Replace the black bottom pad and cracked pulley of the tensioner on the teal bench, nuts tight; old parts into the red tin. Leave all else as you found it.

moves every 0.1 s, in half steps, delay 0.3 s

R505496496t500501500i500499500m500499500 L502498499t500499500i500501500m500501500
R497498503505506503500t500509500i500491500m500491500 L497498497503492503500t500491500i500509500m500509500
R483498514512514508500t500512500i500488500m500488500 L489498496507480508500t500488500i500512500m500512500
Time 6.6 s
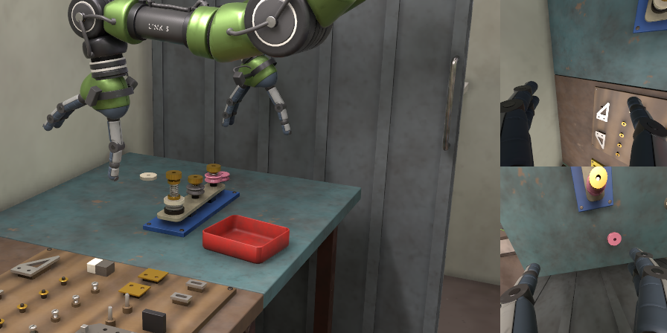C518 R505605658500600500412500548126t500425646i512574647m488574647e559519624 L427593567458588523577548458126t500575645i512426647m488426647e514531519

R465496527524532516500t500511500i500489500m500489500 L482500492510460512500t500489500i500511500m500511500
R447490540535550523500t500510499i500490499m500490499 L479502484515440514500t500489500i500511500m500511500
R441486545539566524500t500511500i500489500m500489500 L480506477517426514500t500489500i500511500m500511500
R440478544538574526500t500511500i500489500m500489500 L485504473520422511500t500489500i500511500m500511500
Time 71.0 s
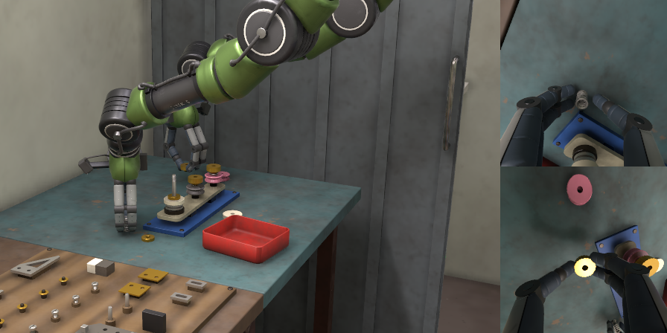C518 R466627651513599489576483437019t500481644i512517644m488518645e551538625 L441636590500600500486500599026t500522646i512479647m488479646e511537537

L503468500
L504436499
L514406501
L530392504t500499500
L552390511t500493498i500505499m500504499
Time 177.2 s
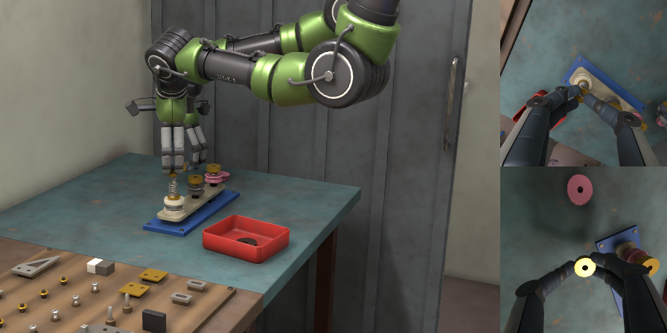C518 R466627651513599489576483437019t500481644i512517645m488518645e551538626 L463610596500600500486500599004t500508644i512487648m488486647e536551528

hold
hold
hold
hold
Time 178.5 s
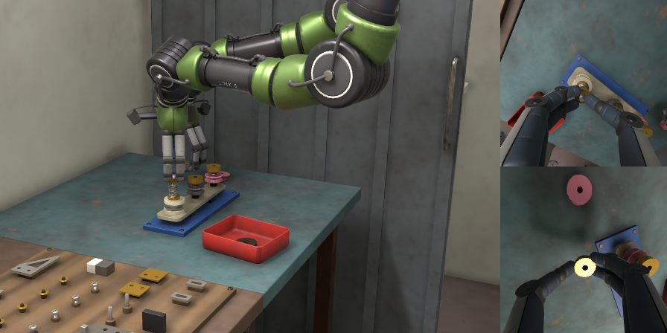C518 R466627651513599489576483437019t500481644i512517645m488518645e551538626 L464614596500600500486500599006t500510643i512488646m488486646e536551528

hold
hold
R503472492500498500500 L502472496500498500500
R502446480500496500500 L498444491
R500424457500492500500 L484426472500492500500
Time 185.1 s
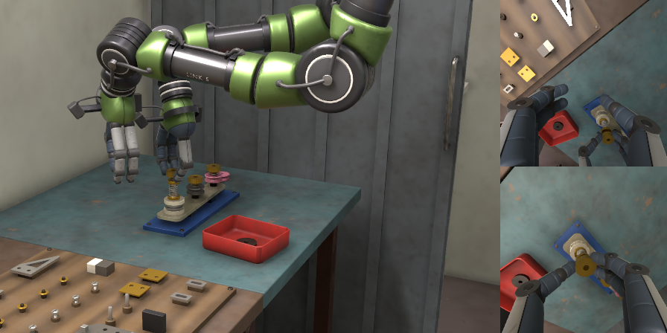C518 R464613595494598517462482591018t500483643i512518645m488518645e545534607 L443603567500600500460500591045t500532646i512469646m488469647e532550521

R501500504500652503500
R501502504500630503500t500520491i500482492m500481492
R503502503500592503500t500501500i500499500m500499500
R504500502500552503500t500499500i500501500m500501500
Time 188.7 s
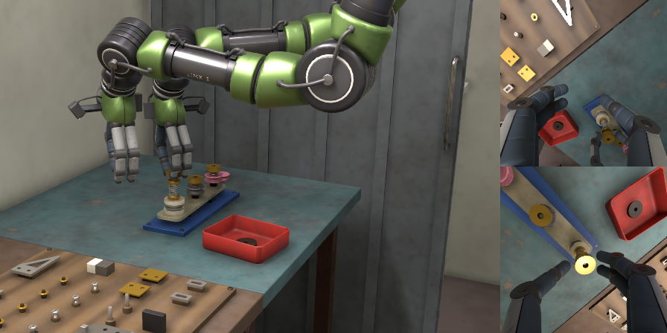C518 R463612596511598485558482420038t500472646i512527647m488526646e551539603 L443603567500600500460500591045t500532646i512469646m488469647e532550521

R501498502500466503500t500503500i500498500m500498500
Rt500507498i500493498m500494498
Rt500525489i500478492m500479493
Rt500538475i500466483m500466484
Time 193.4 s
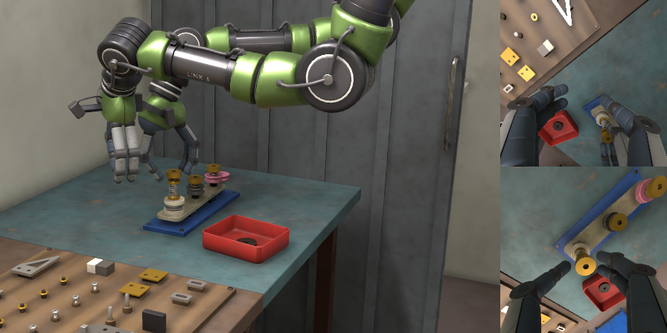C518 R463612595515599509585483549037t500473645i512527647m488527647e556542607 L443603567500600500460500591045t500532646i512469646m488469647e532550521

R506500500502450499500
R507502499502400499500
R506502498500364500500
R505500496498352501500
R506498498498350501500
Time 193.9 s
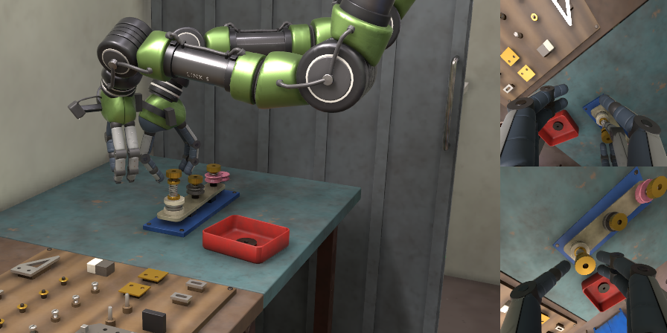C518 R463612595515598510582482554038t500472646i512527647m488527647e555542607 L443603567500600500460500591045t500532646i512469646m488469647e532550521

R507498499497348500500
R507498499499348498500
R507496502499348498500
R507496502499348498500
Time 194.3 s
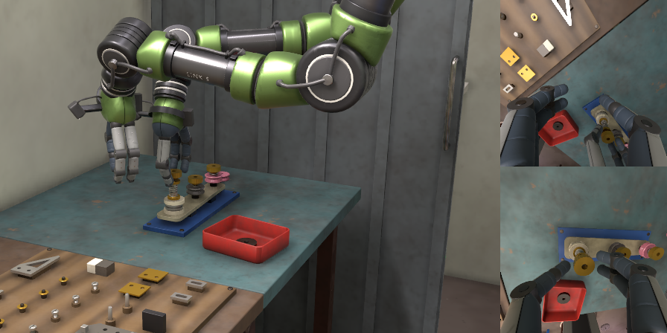C518 R464613595502598518515481597038t500472646i512527647m488527647e551539608 L443603567500600500460500591045t500532646i512469646m488469647e532550521

R507496505499348498500
R505498503500348497500
R505498503502350499500
R505498503502350499500
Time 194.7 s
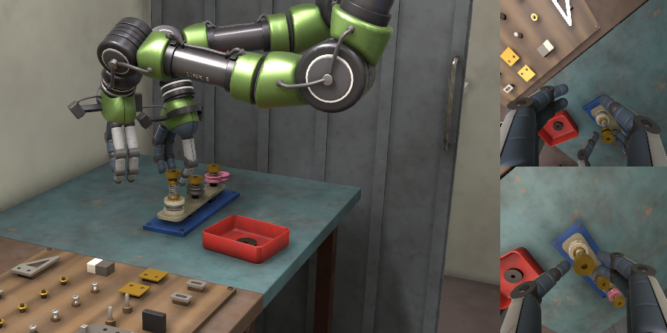C518 R464613595487598514433481572038t500472646i512527647m488527647e544534607 L443603567500600500460500591045t500532646i512469646m488469647e532550521

R504496505502350499500
R502496506500348497500
R501498504502348499500
R500498506502348499500
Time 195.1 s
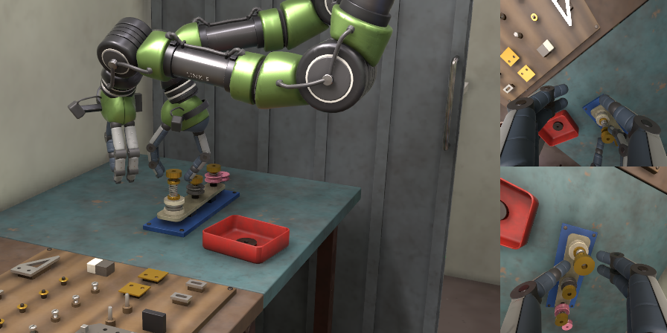C518 R464613596482598497403481483038t500472646i512527647m488527647e541530604 L443603567500600500460500591045t500532646i512469646m488469647e532550521

R501498504502348499500
R500498503502348499500
R501498502503348500500
R500498500501348502500
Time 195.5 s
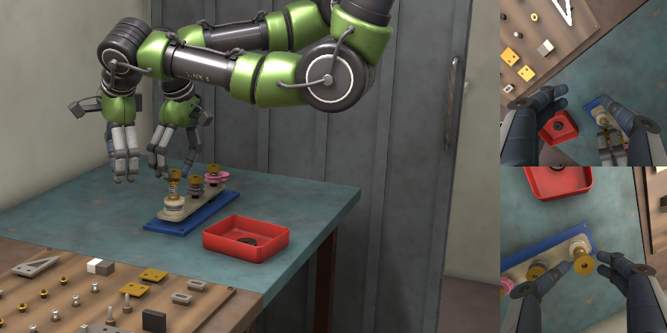C518 R464613596489598485444482419038t500472646i512527647m488527647e543532602 L443603567500600500460500591045t500532646i512469646m488469647e532550521

R500498500501348502500
R499498498501348502500
R499498498501356502500t500505500i500496500m500495500
R497498500501390502500t500512500i500489500m500488500
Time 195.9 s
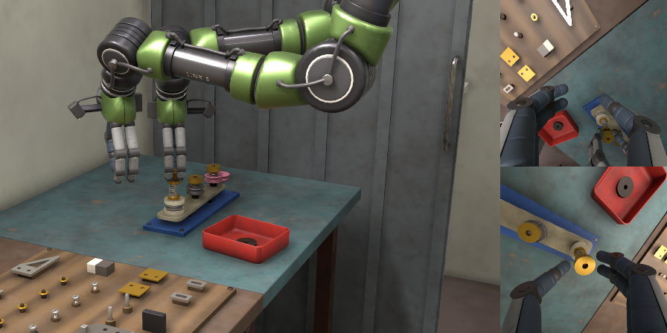C518 R464613596507598483539482410038t500472646i512527647m488527647e551539603 L443603567500600500460500591045t500532646i512469646m488469647e532550521

R498498501500430503500t500513496i500491498m500490498
R501498502500466503500t500503500i500498500m500497500
Rt500510496i500492497m500492497
R504498502500496500500t500527487i500477491m500477491
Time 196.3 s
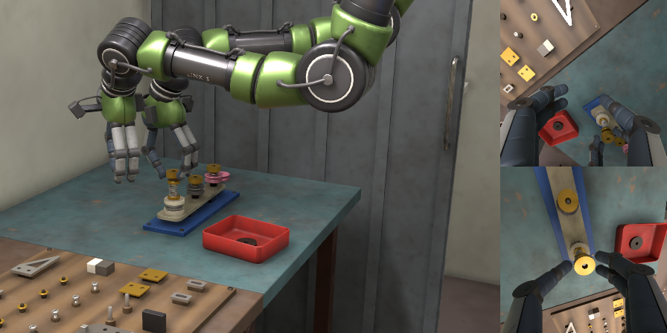C518 R463613596516598493589482457029t500477646i512523647m488523647e555541604 L443603567500600500460500591045t500532646i512469646m488469647e532550521

Rt500540474i500465483m500465482
Rt500542470i500464481m500463480
Ri500464481
R504496502500526500500t500540473
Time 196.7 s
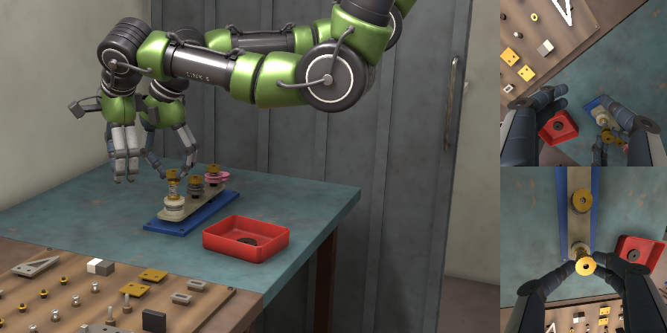C518 R463613596516599495594483471021t500482645i512520646m488519646e556542605 L443603567500600500460500591045t500532646i512469646m488469647e532550521

R505496503500574500500
R507496505500618500500
R510496505500642500500
R508496503501650502500
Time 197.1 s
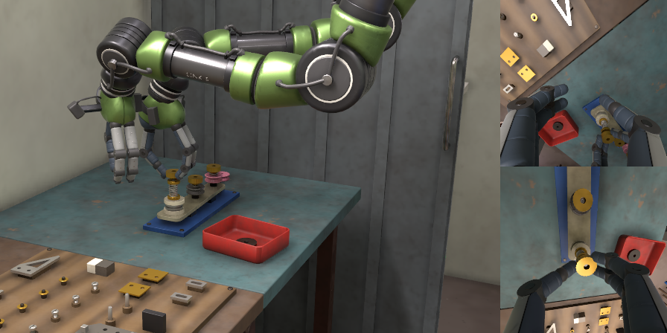C518 R463613596516599495593483468018t500484643i512519646m488519646e556542605 L443603567500600500460500591045t500532646i512469646m488469647e532550521

R510496502501652502500
R508496501501654502500
R510496499500654500500
R509496498502654499500
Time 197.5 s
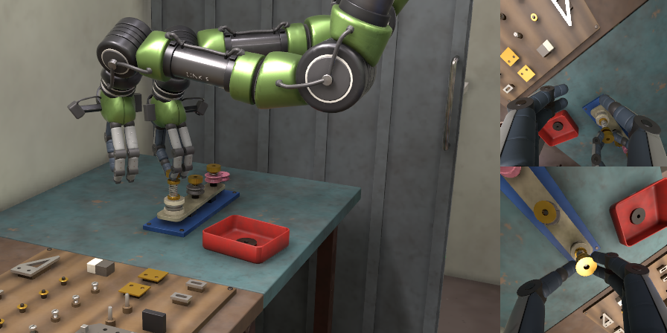C518 R464613596509598484548482414018t500484643i512519646m488519646e552539603 L443603567500600500460500591045t500532646i512469646m488469647e532550521

R507496496500654497500
R506496495500654497500i500464480m500463479
R503496495500652500500
R503496495500652500500
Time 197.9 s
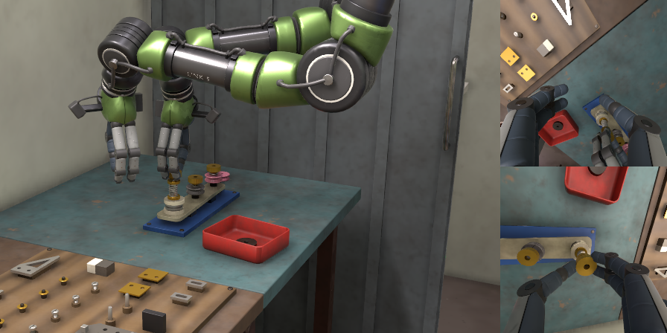C518 R464613596492598484462482409018t500484643i512519646m488519646e546534602 L443603567500600500460500591045t500532646i512469646m488469647e532550521

R500494494500652500500
R499494496497654500500
R498496494497654500500
R496496495498654501500
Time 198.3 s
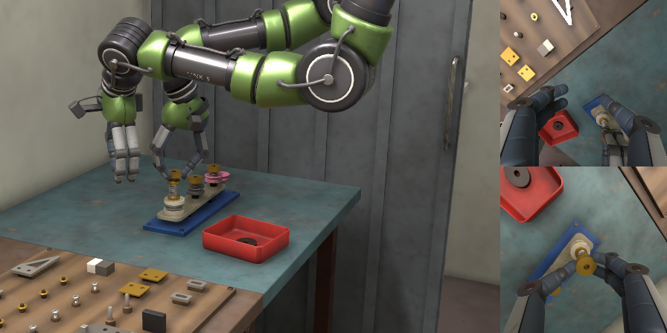C518 R465613596482598496406482472018t500484643i512519646m488519646e541530603 L443603567500600500460500591045t500532646i512469646m488469647e532550521

R496496498498654501500
R494496500498654501500
R494494500498654501500
R494494502498654501500t500539474
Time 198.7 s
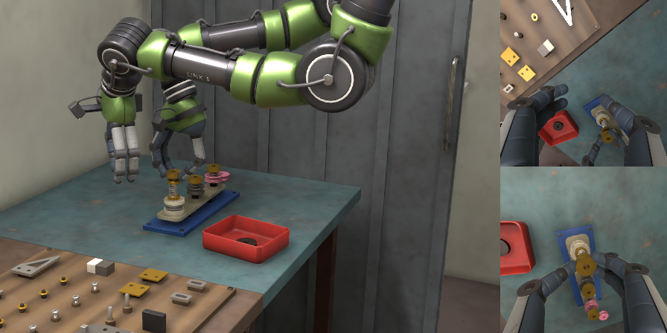C518 R465613595487598513426482565018t500483643i512519646m488519646e543533607 L443603567500600500460500591045t500532646i512469646m488469647e532550521

R495496504500654503500
R497496505500654503500
R498496507500654503500
R498494507498632504500t500522490i500480492m500479492
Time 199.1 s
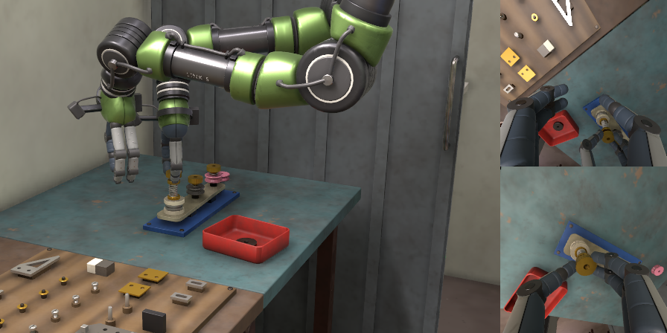C518 R464613594500598518493482598018t500483643i512519646m488519646e548537608 L443603567500600500459500591045t500532646i512469646m488469647e532550521

R500494506500594503500t500501500i500499500m500499500
R501496504500554503500t500499500i500501500m500501500
R501496502t500498500i500503500m500503500
Rt500498499i500504499m500503499
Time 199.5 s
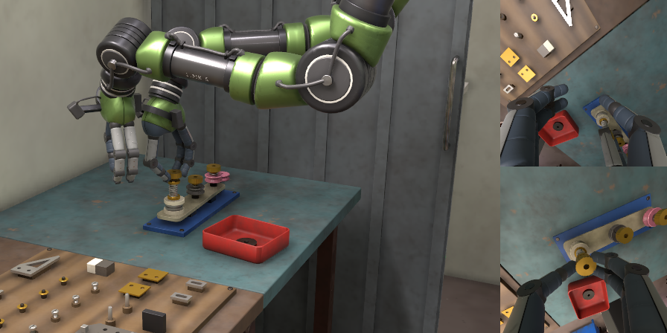C518 R463613595514598511576482563019t500482644i512519646m488519646e555541607 L443603567500600500460500591045t500532646i512469646m488469647e532550521

Rt500495500i500506500m500506500
Rt500493501m500506500
Rt500495501m500504500
R503498500501492502500t500497501
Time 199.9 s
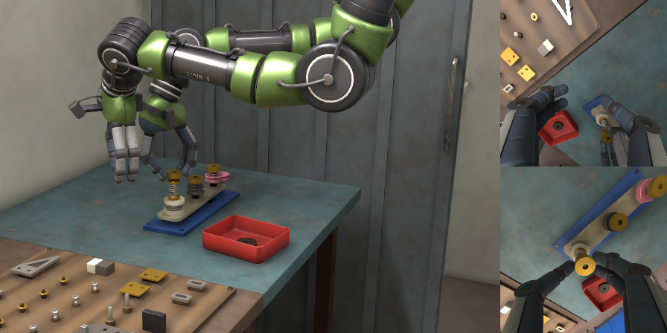C518 R463613595515599508585483550026t500479644i512521646m488522647e555542607 L443603567500600500460500591045t500532646i512469646m488469647e532550521

R506500500503450500500
R507500499502404499500
R506500498500368500500
R505498496497354500500
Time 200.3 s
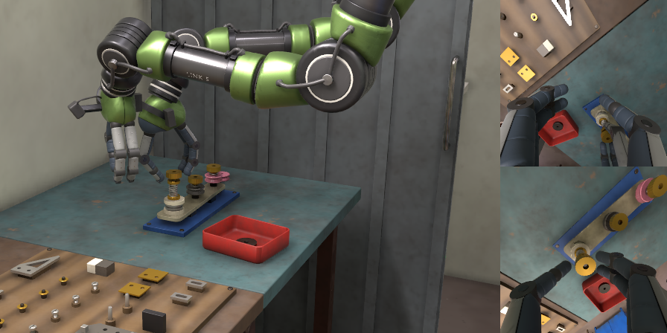C518 R463613595515598509585483550036t500473645i512526646m488527647e555542607 L443603567500600500460500591045t500532646i512469646m488469647e532550521

R506498498497348500500
R507498499499348498500
R508498501499348498500
R508496501499348498500
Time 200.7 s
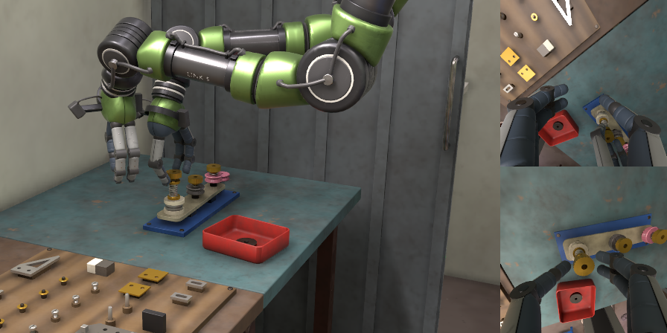C518 R464613595507598517537481591037t500472645i512526646m488527646e552540608 L443603567500600500460500591045t500532646i512469646m488469647e532550521

R507496502499348498500
R507498502499348498500
R505498503499350498500i500501500
R505498503500350497500
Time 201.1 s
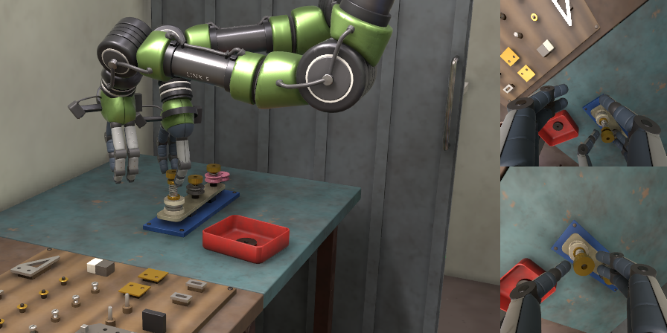C518 R464613595491598516451481585037t500472645i512526646m488527646e545535607 L443603567500600500460500591045t500532646i512469646m488469647e532550521

R504496505502350499500
R504496505502348499500
R504496505502348499500
R504498505502348499500
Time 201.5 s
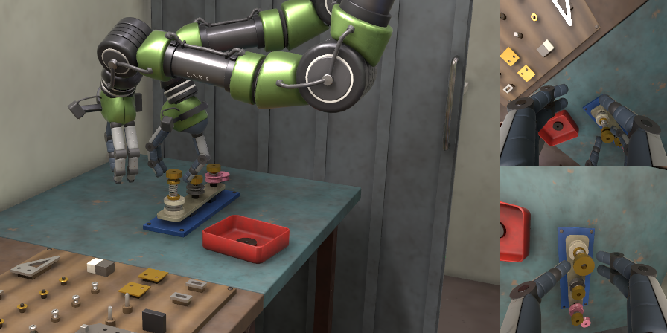C518 R464613596482598503403482515037t500472645i512527646m488527646e540530605 L443603567500600500460500591045t500532646i512469646m488469647e532550521

R500498506502348499500
R500498506502348499500
R498498504502348499500
R500498503503348500500
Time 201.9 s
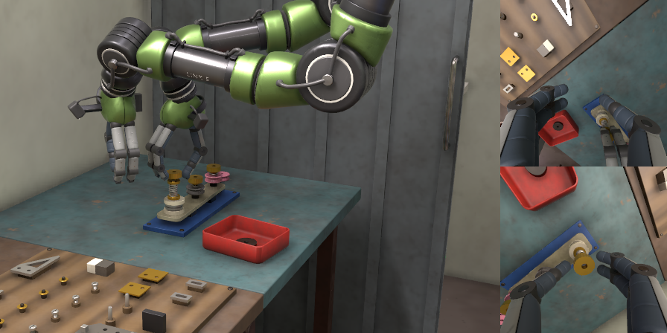C518 R464613596486598488427482434038t500472645i512527646m488527646e542532603 L443603567500600500460500591045t500532646i512469646m488469647e532550521

R500498500503348500500
R500498500501348502500
R499498498501348502500
R499498498501356502500t500504500i500497500m500496500
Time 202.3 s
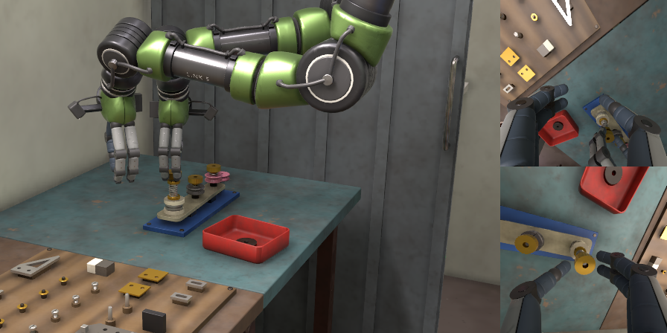C518 R464613596503598482517482403038t500472645i512527646m488527646e550538603 L443603567500600500460500591045t500532646i512469646m488469647e532550521

R499498498501390502500t500511500i500489500m500489500
R500498500501430502500t500508500i500492500m500492500
R501498502500466503500t500512496i500491498m500491497
R501498502498486501500t500526487i500480492m500479492
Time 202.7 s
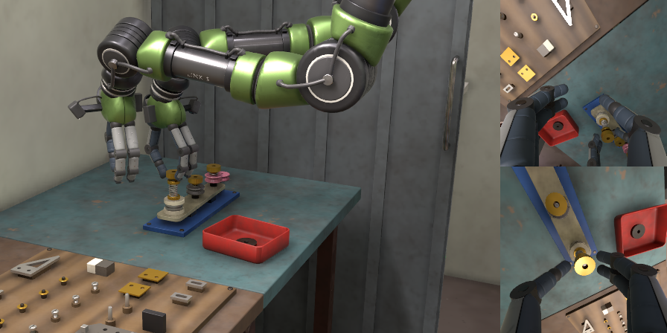C518 R463613596516598492585482451034t500474645i512525646m488525646e555541604 L443603567500600500460500591045t500532646i512469646m488469647e532550521

Rt500539474i500467483m500467483
Rt500540472i500465481m500465481
Ri500464481m500464481
Rt500538474m500463480
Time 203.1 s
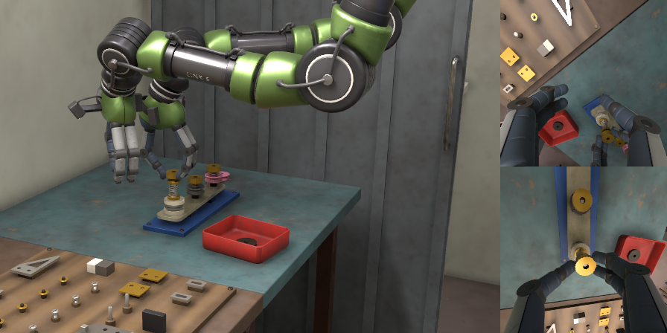C518 R463613596516599495594483471021t500482644i512520646m488520646e556542605 L443603567500600500460500591045t500532646i512469646m488469647e532550521

hold
hold
R503492500
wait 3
R506492500500550500500
R507492502500600500500
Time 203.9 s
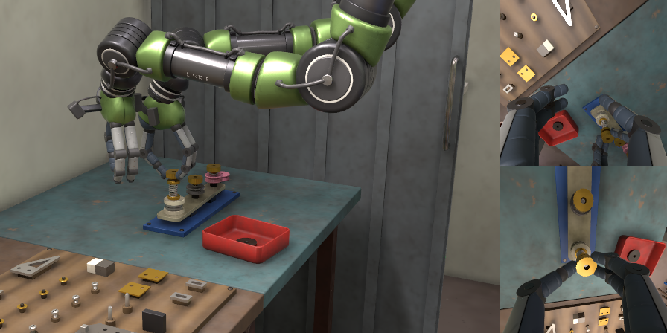C518 R463613596517598495594483471018t500484643i512519646m488519646e556542605 L443603567500600500460500591045t500532646i512469646m488469647e532550521

R508494503500636500500
R508494503501648502500
R508492503501652502500
R508492501501654502500
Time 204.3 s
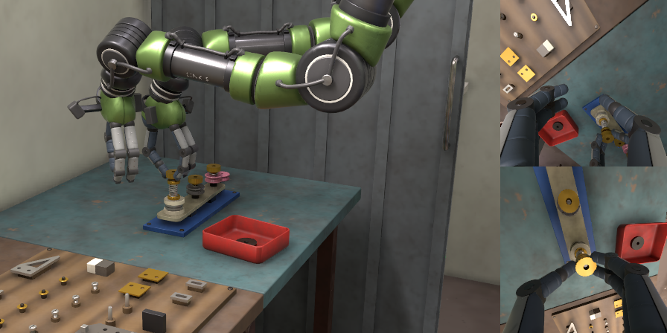C518 R463613596515598489579482442018t500483643i512518646m488519646e555541604 L443603567500600500460500591045t500532646i512469646m488469647e532550521

R507492499502654499500
R507492499502654499500
R506492498502654499500
R505492496500652500500
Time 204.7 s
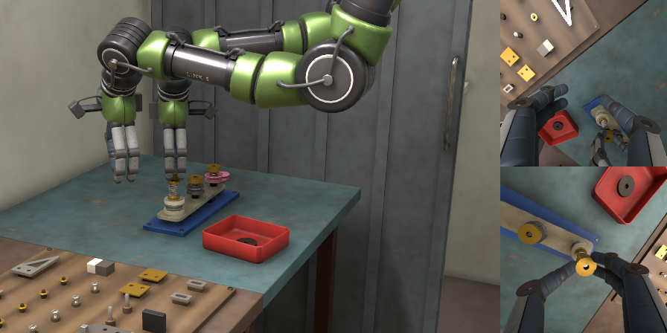C518 R464613596498598482494482402018t500483643i512518646m488519646e548536602 L443603567500600500460500591045t500532646i512469646m488469647e532550521

R505492496500652500500
R503492495500652500500
R502492496500654500500
R500492494499654498500t500538475
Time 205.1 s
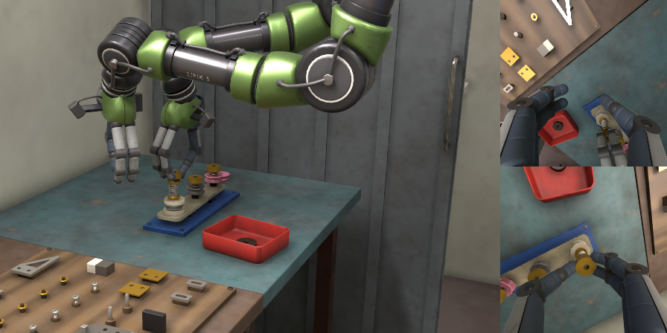C518 R465613596486598489427482434018t500483643i512518646m488519646e543532602 L443603567500600500460500591045t500532645i512469646m488469647e532550521

R499492496497654500500
R497492497498654501500
R497492497498654501500
R496492498498654501500
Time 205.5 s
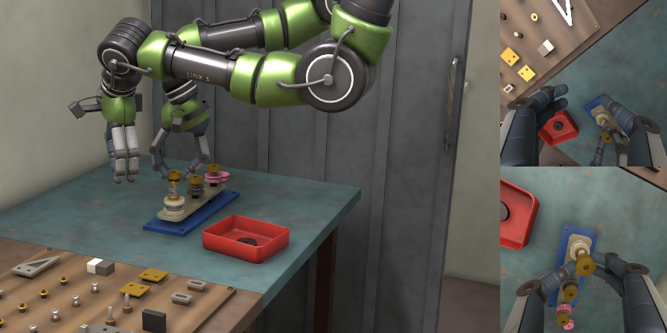C518 R465613595483598504403482516018t500483643i512518646m488519646e540530604 L443603567500600500460500591045t500532646i512469646m488469647e532550521

R496492501497654503500
R496492501498654504500
R497492503500654503500
R495492504500654503500
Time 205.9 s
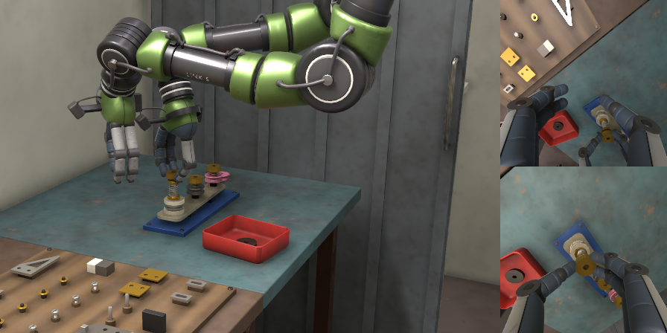C518 R464613594492598516452482586018t500483643i512518646m488518646e544533607 L443603567500600500459500591045t500532646i512469646m488469647e532550521

R497492505500654503500
R497492505498646504500t500531483i500473487m500472486
R498492504498612504500t500511496i500490497m500490497
R500492503500572503500t500499500i500501500m500501500
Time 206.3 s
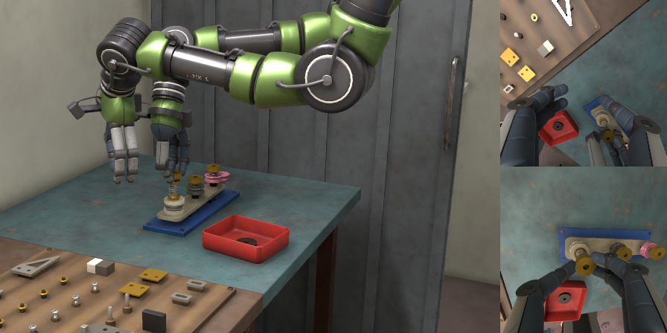C518 R464614595508598517537481591018t500483643i512518646m488518646e551539608 L443603567500600500459500591045t500532646i512469646m488469647e532550521

R501492502500536503500t500498500i500502500m500502500
R501494502501516502500t500498500i500503500m500503500
R503498500t500497500i500504500m500503500
Rt500494501i500506500m500506500
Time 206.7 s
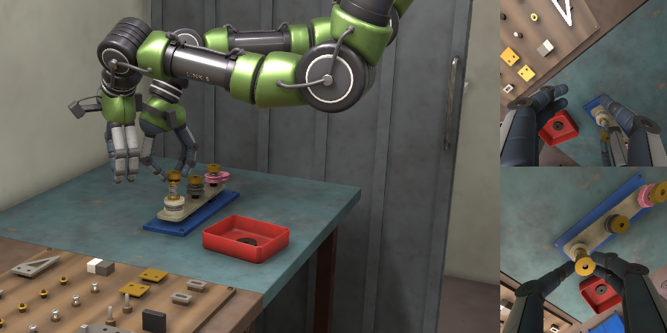C518 R463613595515598509583482553023t500480644i512519646m488520647e555542607 L443603567500600500460500591045t500532646i512469646m488469647e532550521

Rt500494501m500505500
Rt500496501m500503500
Rt500498501
hold
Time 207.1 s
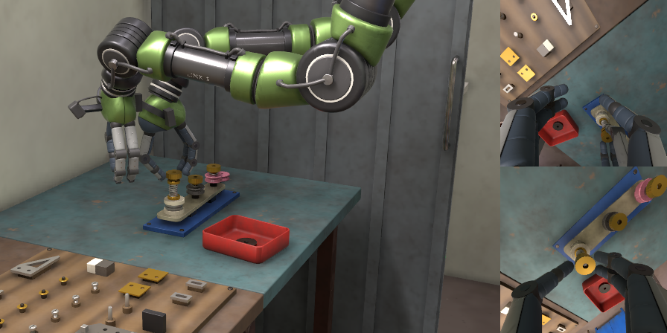C518 R463613595515598509585483549032t500476644i512524646m488525647e555542607 L443603567500600500460500591045t500532646i512469646m488469647e532550521

R504502502
Rt500499500
hold
hold
hold
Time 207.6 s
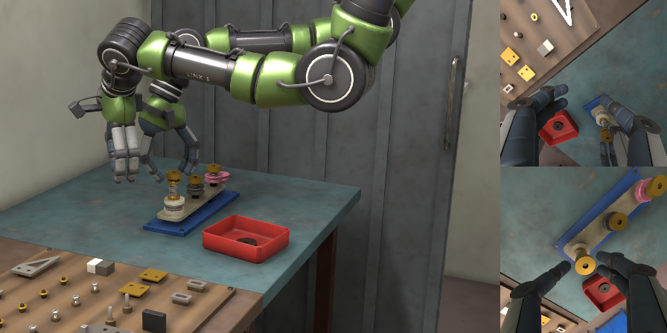C518 R463613595515598509585483549037t500472645i512526646m488527647e555542607 L443603567500600500460500591045t500532646i512469646m488469647e532550521

R504500499500450500500
R506500498500400500500
R506500498500362500500
R505498496497352500500
R506498498497348500500
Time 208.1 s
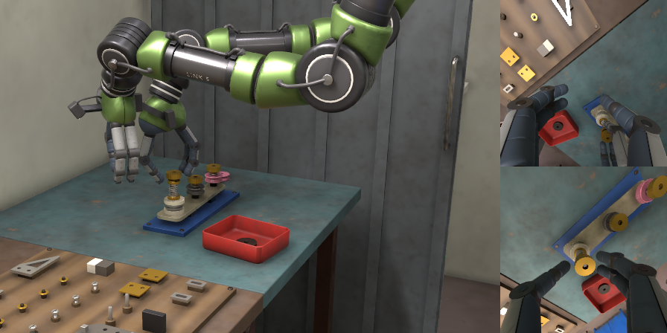C518 R463613595515598510582482554038t500472645i512526646m488527647e555542607 L443603567500600500460500591045t500532646i512469646m488469647e532550521

R506496498497348500500
R507496499499348498500
R507496502500348500500
R507498502499348498500
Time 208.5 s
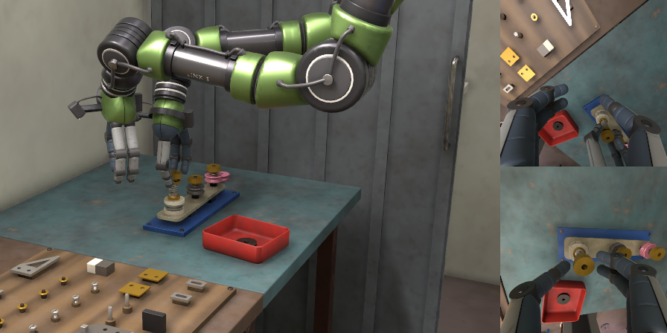C518 R464614595503598518515482597038t500472645i512526646m488527647e550538608 L443603567500600500460500591045t500532646i512469646m488469647e532550521

R508498503499350498500
R505496503500350497500
R507496505500350497500
R504496505500348497500
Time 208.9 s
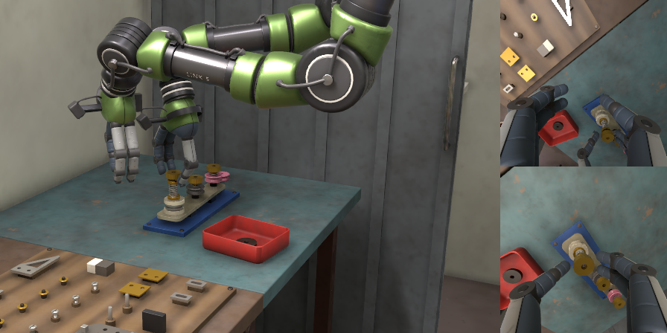C518 R464614595487598514433481572038t500472645i512526646m488527647e544533607 L443603567500600500460500591045t500532646i512469646m488469647e532550521

R504496505502348499500
R504498505502348499500
R504498505502348499500
R501498504502348499500
